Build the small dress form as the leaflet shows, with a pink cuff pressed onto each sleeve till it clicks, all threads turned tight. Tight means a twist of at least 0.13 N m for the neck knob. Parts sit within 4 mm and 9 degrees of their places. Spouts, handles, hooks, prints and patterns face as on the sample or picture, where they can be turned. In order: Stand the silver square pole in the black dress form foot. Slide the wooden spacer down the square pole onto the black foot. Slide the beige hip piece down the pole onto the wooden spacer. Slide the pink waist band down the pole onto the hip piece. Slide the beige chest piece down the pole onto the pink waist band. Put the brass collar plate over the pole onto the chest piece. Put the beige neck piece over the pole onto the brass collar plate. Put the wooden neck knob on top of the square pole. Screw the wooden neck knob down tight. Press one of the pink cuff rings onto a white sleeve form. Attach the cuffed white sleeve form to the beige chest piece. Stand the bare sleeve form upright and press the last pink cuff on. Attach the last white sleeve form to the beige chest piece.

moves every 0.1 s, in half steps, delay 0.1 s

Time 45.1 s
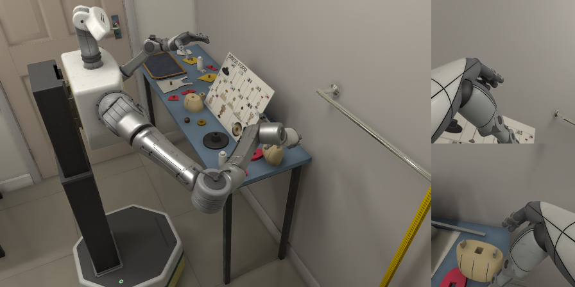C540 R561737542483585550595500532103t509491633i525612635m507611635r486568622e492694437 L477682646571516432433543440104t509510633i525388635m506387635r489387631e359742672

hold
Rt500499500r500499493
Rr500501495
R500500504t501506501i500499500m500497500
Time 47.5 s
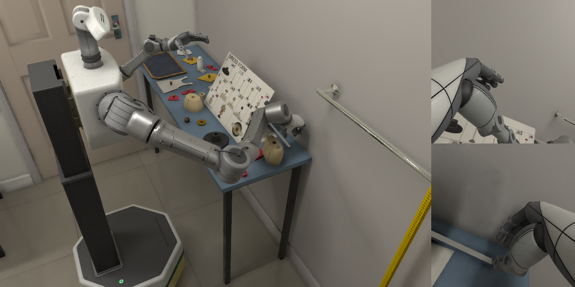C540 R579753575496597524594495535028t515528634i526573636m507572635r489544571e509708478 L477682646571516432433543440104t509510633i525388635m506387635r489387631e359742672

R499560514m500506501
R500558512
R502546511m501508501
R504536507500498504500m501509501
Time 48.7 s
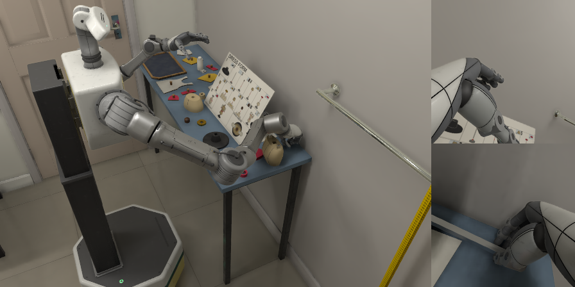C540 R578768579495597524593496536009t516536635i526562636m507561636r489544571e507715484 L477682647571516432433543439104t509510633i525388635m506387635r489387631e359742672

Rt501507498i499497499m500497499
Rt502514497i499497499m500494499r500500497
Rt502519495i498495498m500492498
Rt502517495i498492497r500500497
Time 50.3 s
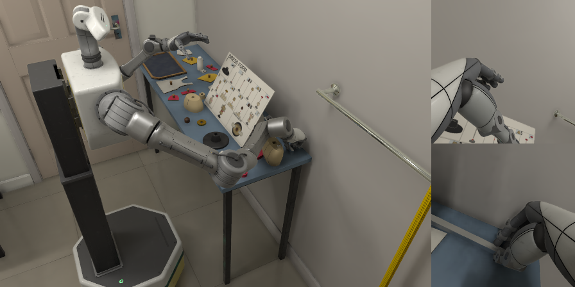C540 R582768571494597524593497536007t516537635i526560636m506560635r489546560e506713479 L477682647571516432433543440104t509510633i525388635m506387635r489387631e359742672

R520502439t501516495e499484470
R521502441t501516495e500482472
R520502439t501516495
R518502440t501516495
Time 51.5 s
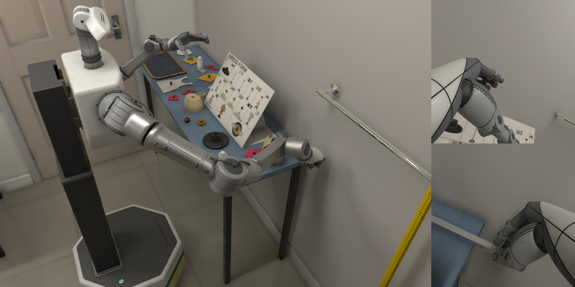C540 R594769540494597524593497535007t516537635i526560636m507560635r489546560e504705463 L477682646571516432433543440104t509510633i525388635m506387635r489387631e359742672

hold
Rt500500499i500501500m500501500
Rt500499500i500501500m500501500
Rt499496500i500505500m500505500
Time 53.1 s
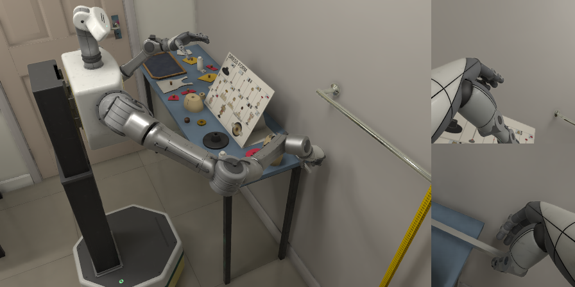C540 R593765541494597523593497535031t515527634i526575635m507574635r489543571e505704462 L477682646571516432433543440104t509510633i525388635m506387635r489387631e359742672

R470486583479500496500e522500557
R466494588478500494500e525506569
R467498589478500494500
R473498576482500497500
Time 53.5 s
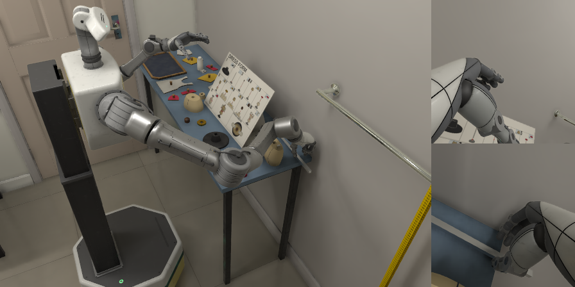C540 R587763557498600509594499535030t515527634i526575635m506571635r489543571e508704472 L477682646571516432433543440104t509510633i525388635m506387635r489387631e359742672

R480498556487498498500m501505500
R489498532493498500500m501507501
R498498515496498500500m501508501
Rm502509501
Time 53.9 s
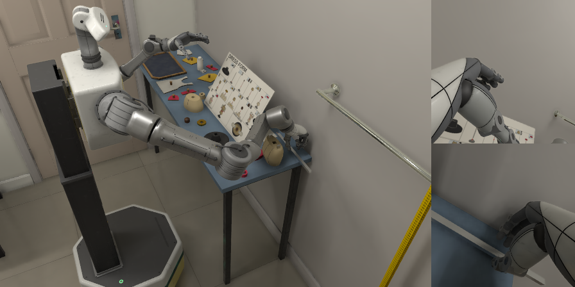C540 R583763566500600501594500534028t515527634i526575635m506569634r489543571e510706481 L477682646571516432433543440104t509510633i525388635m506387635r489387631e359742672

Rm502510501
Rm502511501
R505500504m502512502
R506504506498494501500m502513502
R507514508t500503500i500497500m501504501
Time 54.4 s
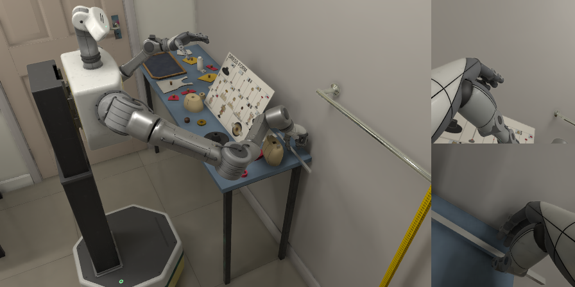C540 R583763566501600501594499534029t515527634i526575635m506570635r489543571e510706482 L476682646571516432433543440104t509510633i525388635m506387635r489387631e359742672

R507522508498494504500t501506499i500499500m501500500
R508528505t501511497i499496499m500498499r500501498
R505524501t500499500i500499500m500506501r500500501
R503516501t500500501i500498500m500502502r500500501
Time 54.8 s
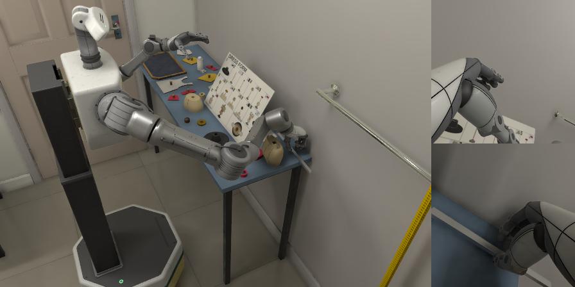C540 R583767567501600500593499536016t516535633i525571635m506562633r489544570e510708483 L477682647572516432433543439104t509510633i525388635m506387635r489387631e359742672

Rt500500502i500497501m501500503
R503506498t501504500i500496500
Rt501505500i500496500m500496500
R500500496499498503500t500501500i500495500m500495500
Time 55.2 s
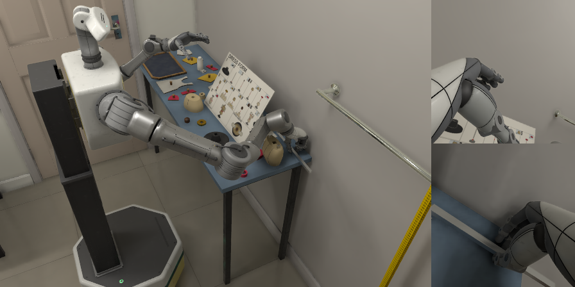C540 R584769567500600500593500536014t516534634i525568635m507561635r489543571e510708484 L477682647571516432433543439104t509510633i525388635m506387635r489387631e359742672

Rm500499500
R498498497i500495500
Ri500495500m500501499
Ri500495500
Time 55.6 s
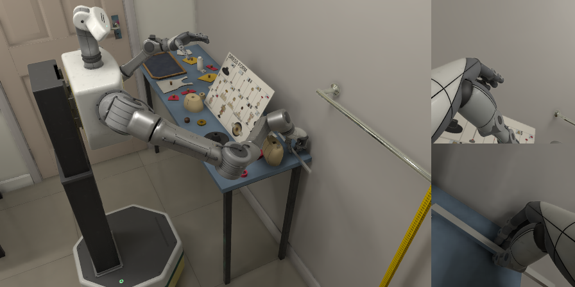C540 R584769567499600499593501537011t516534635i526563636m507561636r489543571e510708484 L477682647571516432433543440104t509510633i525388635m506387635r489387631e359742672

Ri500495500
Rt501506498i500498499m500498499
Rt501513496i499496498m500495498r500500498
Rt502519494i498493497m499493497r500500497
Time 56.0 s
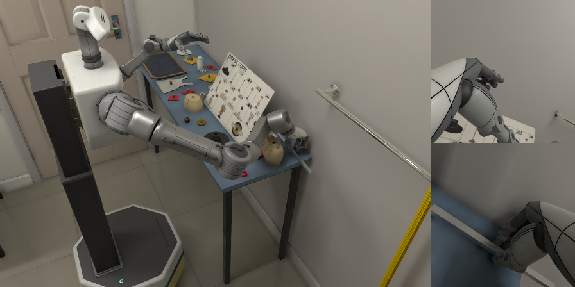C540 R584769567499600499593501537009t516535634i526560636m507560635r489543571e510708484 L477682646571516432433543440104t509510633i525388635m506387635r489387631e359742672

Rt502518495i498491497m499492497r500500497
Rt502517495r500500497
Rt501517494i498491496r500500497
Rt501517494r500500497
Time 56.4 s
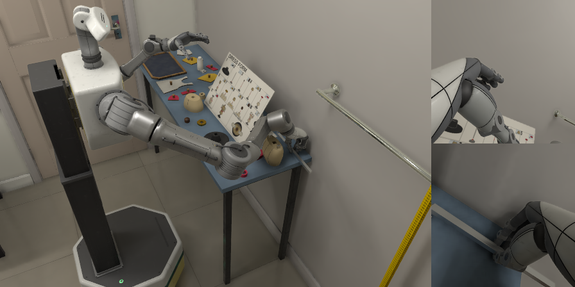C540 R584769567499600499593501537007t516537634i526560636m507560635r489544567e510708484 L477682646571516432433543440104t509510633i525388635m506387635r489387631e359742672

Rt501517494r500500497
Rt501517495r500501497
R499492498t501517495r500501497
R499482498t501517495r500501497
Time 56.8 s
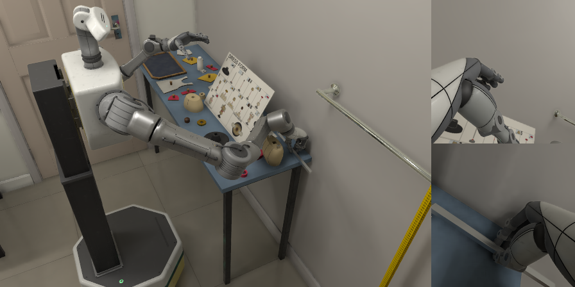C540 R584769567499600499593501537007t516537634i526560635m507560635r489544563e510708484 L477682646571516432433543440104t509510633i525388635m506387635r489387631e359742672

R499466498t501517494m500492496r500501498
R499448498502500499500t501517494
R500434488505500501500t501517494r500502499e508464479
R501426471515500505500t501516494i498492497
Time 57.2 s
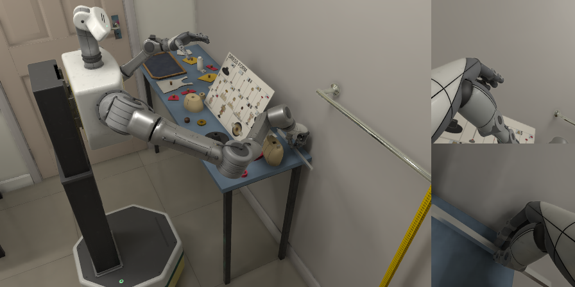C540 R584761567500600500593500537000t518544632i525556634m507555633r489545561e511705483 L477682647571516432433543440104t509510633i525388635m506387635r489387631e359742672

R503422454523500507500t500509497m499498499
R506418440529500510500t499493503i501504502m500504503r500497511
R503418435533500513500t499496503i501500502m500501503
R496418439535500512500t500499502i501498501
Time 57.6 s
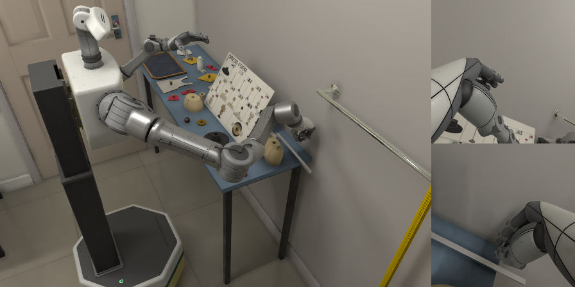C540 R585742556492598521593499537000t517542634i525558635m507556635r489544569e509695466 L477682646571516432433543440104t509510633i525388635m506387635r489387631e359742672

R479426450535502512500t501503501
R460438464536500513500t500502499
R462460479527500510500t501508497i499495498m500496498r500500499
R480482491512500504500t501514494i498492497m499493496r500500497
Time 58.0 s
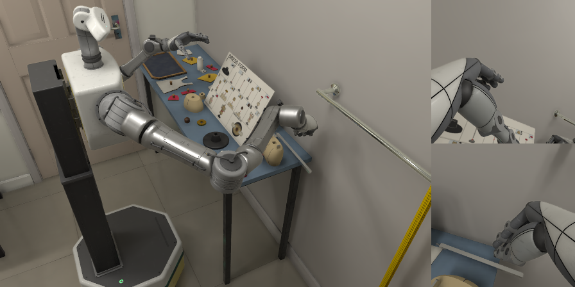C540 R580730549486590541593498536000t517544634i526555635m507555635r489544571e504692454 L477682646571516432433543440104t509510633i525388635m506387635r489387631e359742672

Rt501514495r500500497
Rt500504499i499497499m500499500r500500497
R498502504497500499500t500501500i499499500m501502501
R498506508493500497500t499494501i500506501m501509502r500500501
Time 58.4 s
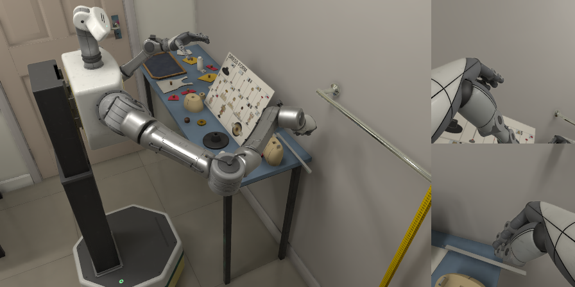C540 R579729549485589543593499536000t518545634i526555635m506553634r489544567e503691451 L477682646571516432433543440104t509510633i525388635m506387635r489387631e359742672

R501516518487500494500t497486501i500515501m500516501r500500503
R506532534479500492500t497483500i500516500m500519500r500500504
R507546547471500490500i500514500m500513500
R509554555465498488500i500507499
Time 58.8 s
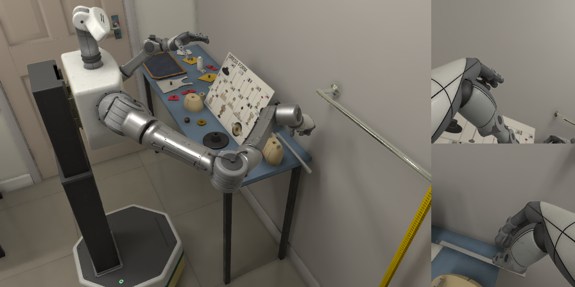C540 R580734554489594533593498536023t515531634i526570636m507571635r489544571e505693456 L477682646571516432433543440104t509510633i525388635m506387635r489387631e359742672

R509558555462498488500
R507562551464500487500
R507566543472500489500
R503568528482500492500
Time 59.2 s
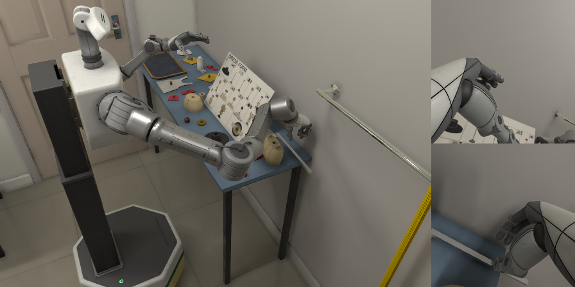C540 R582749565498600506593500537031t515527634i526574635m507574635r489544571e511700476 L477682647571516432433543440104t509510633i525388635m506387635r489387631e359742672

R501562513490500494500
R501552506m500504500
R503536501m500505500
Rm500507501
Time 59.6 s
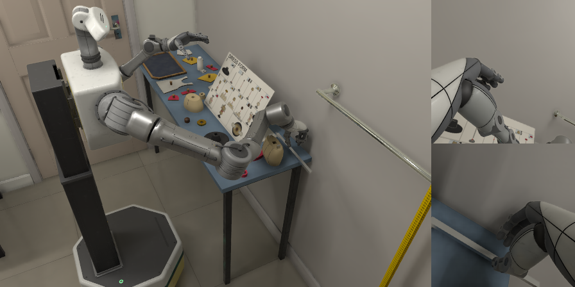C540 R582759566501600502593499537029t515527634i526574635m507570634r489544571e510705480 L476682646571516432433543440104t509510633i525388635m506387635r489387631e359742672

R502506499
Rm501509501e507490508
Rm501509501
Rm501509501
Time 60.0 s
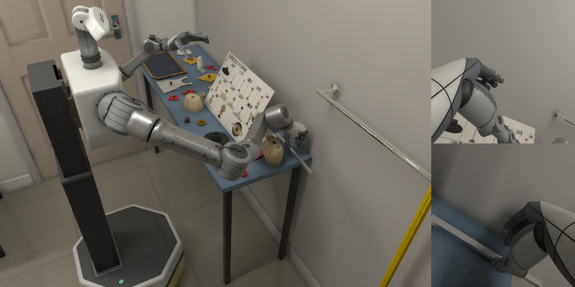C540 R582760566502600502593498537030t515527634i526574635m507571635r489544571e510705480 L477682646571516432433543440104t509510633i525388635m506387635r489387631e359742672

Rm501510501
R505504501499498505500
R507514500497498507500m501510501
R509526499495498508500t500503500i500497500m500502501
R510540501t500505499i499498500m500499500
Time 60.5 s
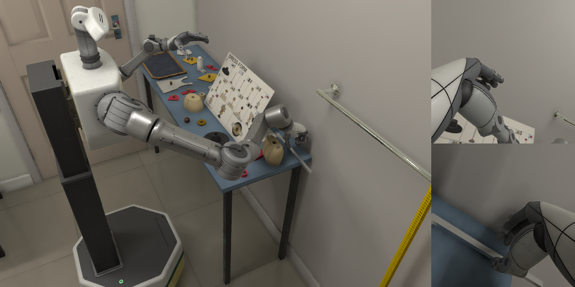C540 R582762566502600501593498537030t515527634i526574635m507572635r489544571e510705481 L476682646571516432433543440104t509510633i525388635m506387635r489387631e359742672

R507540500t501513497i499494499m500495498r500500497
R504532500t502521494i499490497m500494497
R503520498t501516496i499491498m500497499r500500497
Rt500508498r500500497
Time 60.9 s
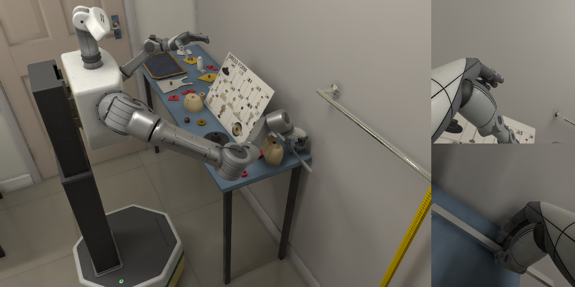C540 R583768567500600500593500538007t517540631i525565633m507561632r489544569e510708483 L477682647571516432433543440104t509510633i525388635m506387635r489387631e359742672

Rt499502500i500502501m500503502r500500497
Rt498496501i501505501m500505502r500500497
Rt498496501r500501499
hold
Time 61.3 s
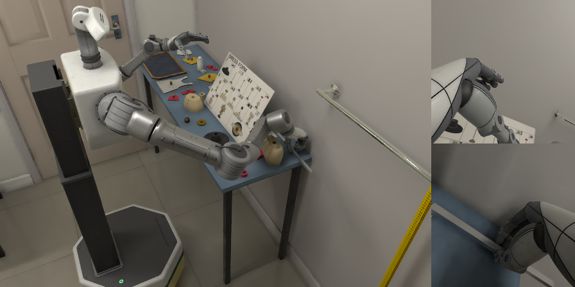C540 R583768567500600500593500538010t517538632i525567634m507562632r489544565e510708484 L477682647571516432433543440104t509510633i525388635m506387635r489387631e359742672

Rt500503500i500498500m500503502r500500501
Rt500505499i500497500m500502501
Rt500506499i500497500m500501501
Rt500506499i499497500m500499500
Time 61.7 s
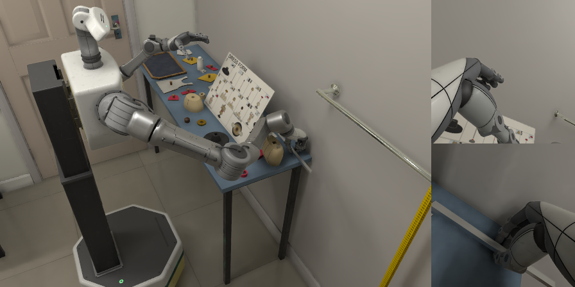C540 R583769567500600500593500538010t517538633i525566634m507563634r489544566e509709483 L477682646571516432433543440104t509510633i525388635m506387635r489387631e359742672

R501500497t500507498i499497499m500498499
Rt500508498i499496500m500496499r500501499
Rt500510497i500496499m500496498
Rt501511497i500496499m500495498
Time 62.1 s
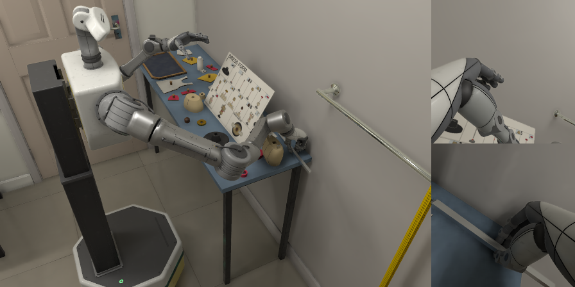C540 R583769567499600500593501538008t517539633i525564635m507562634r489545565e510708484 L477682646571516432433543440104t509510633i525388635m506387635r489387631e359742672

Rt501513496i500495499m500494498r500500499
Rt501514495
R498498497t501515495i499494498m499492497r500500498
R498496497t501517494i499493497
R499492498t501518494m499491496
R499488498t502519493i499492497m500490495r500501499
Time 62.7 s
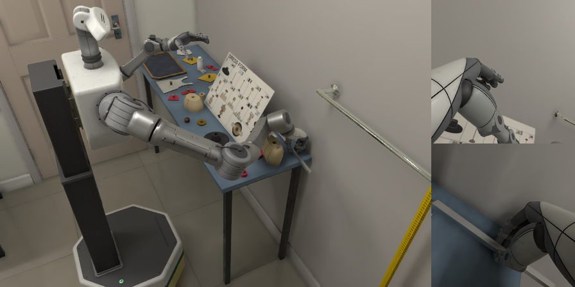C540 R583769566499600499593501538007t517539633i525563635m506562634r489545563e510708483 L477682647571516432433543440104t509510633i525388635m506387635r489387631e359742672

R497484499t502519493m500489495
R497486499t502520492i498491497r500501499
R497490499t502521491m499488494r500500499
R499494498t502522491i498490497r500500499
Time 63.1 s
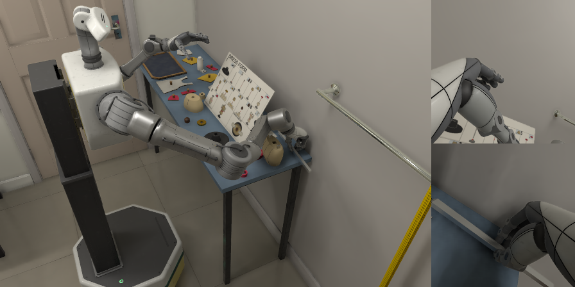C540 R583767566498600499593502538006t517540633i525563635m507562634r489546562e510707483 L477682646571516432433543440104t509510633i525388635m506387635r489387631e359742672

Rt502521492
R499496498t502521492r500501499
Rt502522491
R497492499t502522491
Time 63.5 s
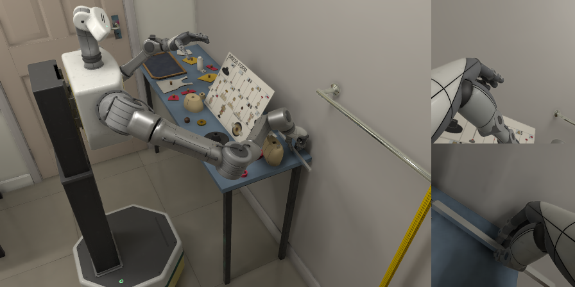C540 R583766566498600499593502538006t517540633i525563635m507562634r489547561e510707483 L477682646571516432433543440104t509510633i525388635m506387635r489387631e359742672

R497482499t502522491
R499466498t502522491m498487493
R499448498t502522491
R495432499501500502500t502522491i499491496
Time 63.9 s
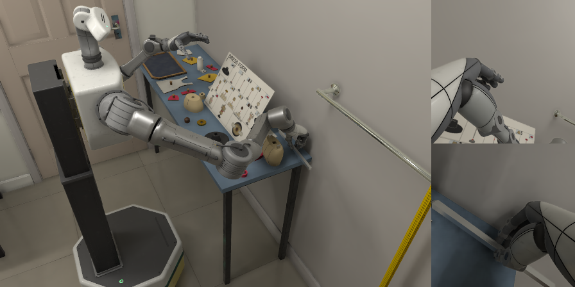C540 R583762566498600499593502538006t517540633i525564635m506562634r489547560e511704482 L477682646571516432433543440104t509510633i525388635m506387635r489387631e359742672

R490418499504498502500t502522491m500488494e512458488
R487406501507498503500t502522491e512452486
R485396502507498503500t502522491i498491497e510452485
R482390501507498503500t502522491e511448487
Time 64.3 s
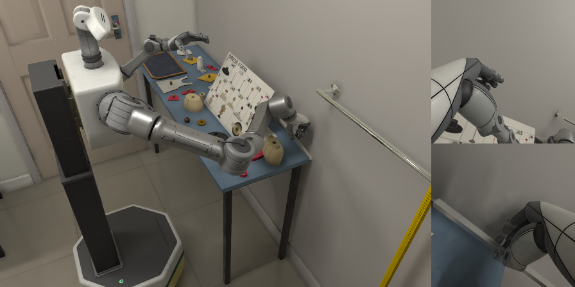C540 R582747567497600502592502539006t517540633i526564635m506562634r489547560e513697479 L477682646571516432433543440104t509510633i525388635m506387635r489387631e359742672

R480390502509498504500t502522491
R480390502509498504500t502522491
R480390502508498505500t502522491
R480388502508498505500t502522491m499487493
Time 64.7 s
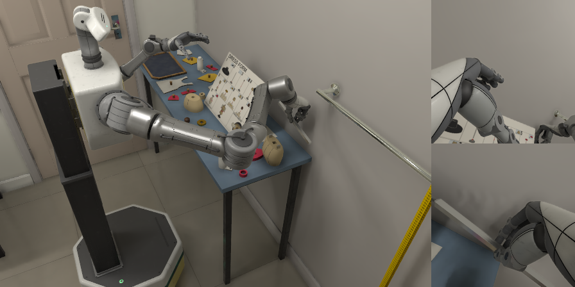C540 R578722568495600508592501540006t517540633i525564635m506562634r489547560e514684475 L477682646571516432433543440104t509510633i525388635m506387635r489387631e359742672

R480386502509498504500t502522491
R479390503509498504500t502522491e505448501
R480390502509498504500t502522491e504448502
R479390503509496504500t502522491e505446504
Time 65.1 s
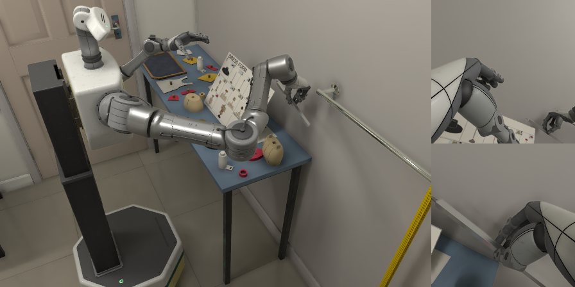C540 R574702568492599514591501541006t517540633i525564635m506562634r489547560e515677474 L477682646571516432433543440104t509510633i525388635m506387635r489387631e359742672

R476390503509496504500t502522491e503450510
R474392504510498506500t502522491e501458506
R473392505512498504500t502522491e501456509
R468394505515498505500t502522491
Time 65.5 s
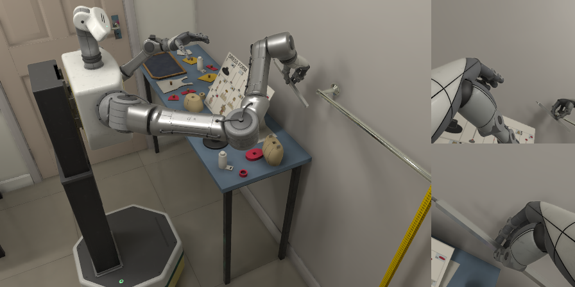C540 R569679570489597521590501543006t517540633i525564635m506562634r489547560e515666474 L477682647571516432433543440104t509510633i525388635m506387635r489387631e359741672

R463396504518498508500t501522491
R453410507524496509500t501522491
R440442508528496511500t501522491
R432470510533498513500t501522491i499491497
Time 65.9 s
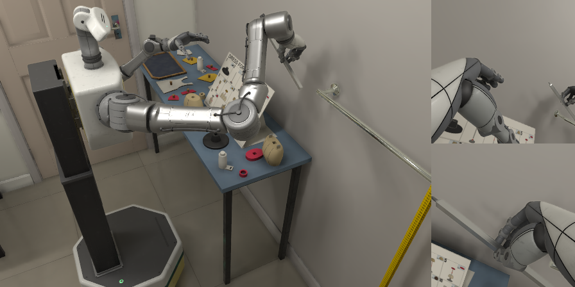C540 R561658572484593533589499545006t517540633i525564635m506562634r489547560e515659474 L477682647571516432433543440104t509510633i525388635m506387635r489387631e359742672

R432490510537498515500t501522491
R432500510537498515500t501522491
R430504511535500516500t501522491
R429506514535500516500t501522491
